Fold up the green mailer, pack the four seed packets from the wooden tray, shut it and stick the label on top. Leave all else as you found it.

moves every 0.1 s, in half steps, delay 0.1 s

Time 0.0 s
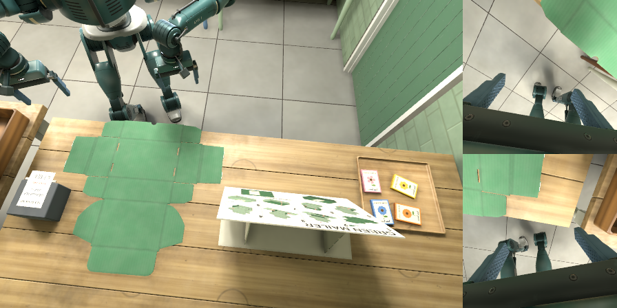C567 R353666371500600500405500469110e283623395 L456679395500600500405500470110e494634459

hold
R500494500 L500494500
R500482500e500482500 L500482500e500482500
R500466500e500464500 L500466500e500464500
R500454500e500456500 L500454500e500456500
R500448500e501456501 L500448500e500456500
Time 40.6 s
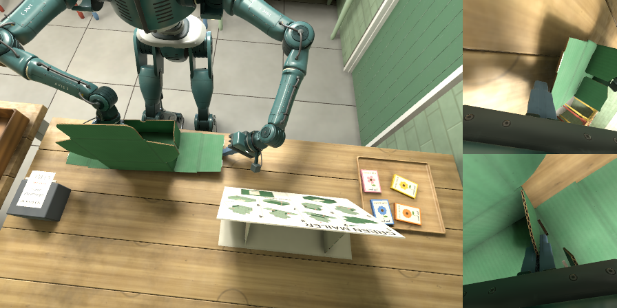C567 R400703337491590457409510540002e339630387 L492701339431572506428431506004e552634402

R503504500499500504500 L463456502501500513500
R507506499499498504500 L462448504501500516526
R507508499497498506500 L460446502500500514500
R508510500499498507500 L458450502501500513521
R507512499497498506500 L448458501503500511500
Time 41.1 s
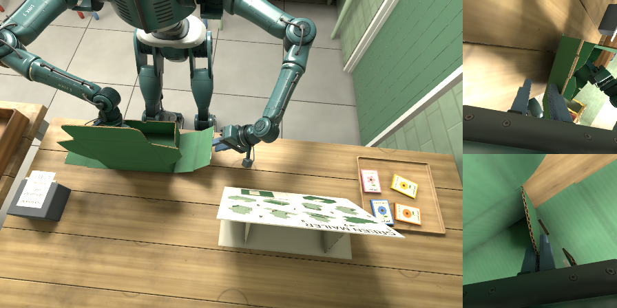C567 R400703337483589458409503541002e343630385 L481687340422562506438422505040e552632402

R506512500499498504500 L443468502501500510513
R503512500 L439478504500500508500
L439484504500500506505e486492480
L438492505
L438496502
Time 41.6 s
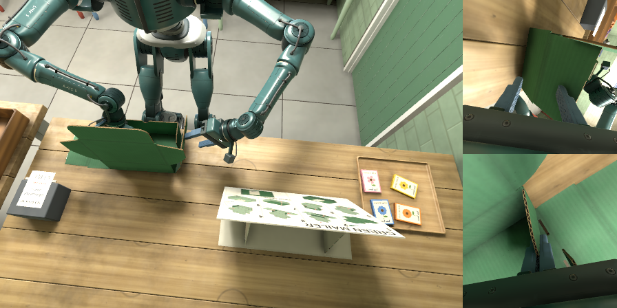C567 R400703337481589457409500541002e344631385 L467681341418558507443418505058e549631398

L443504502
L452510502500500497503
L458514502500500492500
L462516504499502484500
L469516503496502465500
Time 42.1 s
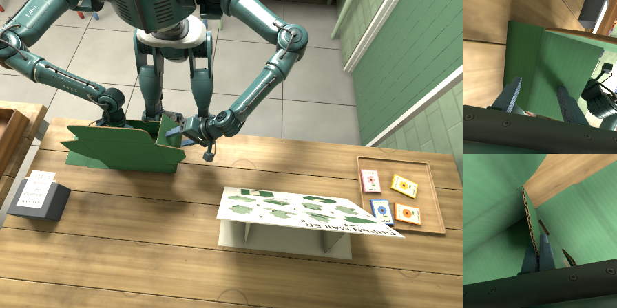C567 R400703337482589457409501541002e344631385 L453683342421561507439421505061e543630392

L477518503496502445497e447422454
L487524501496500436500
L496532499496500436486
L501542499496500442500
L503548497493500450494
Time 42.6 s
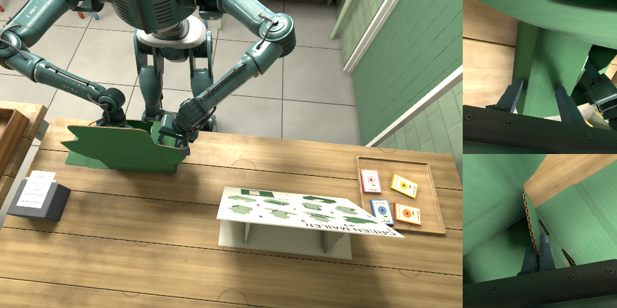C567 R400703337481589457409500541002e344631385 L449689343461592503408461508048e525611380

L503546492485498462500
L502538484473496473500e463490485
L502528479466496480500e482506490
L502522479463496485497e487508493
L502516479466498488500e492512494
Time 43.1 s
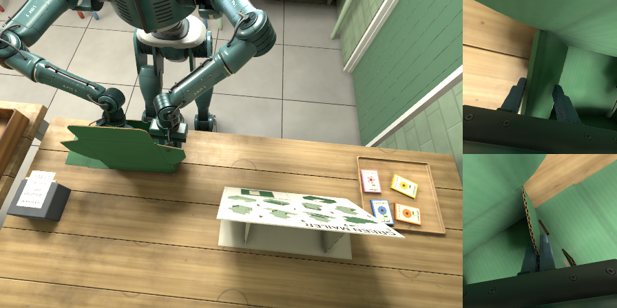C567 R400703337481589457409500541002e344631385 L449698339490598481401491509043e515609376

L502512479470498493500e499518496
L503510480469498494500
L503508483470500495491
L503504489483500497500
L504502493494500500491
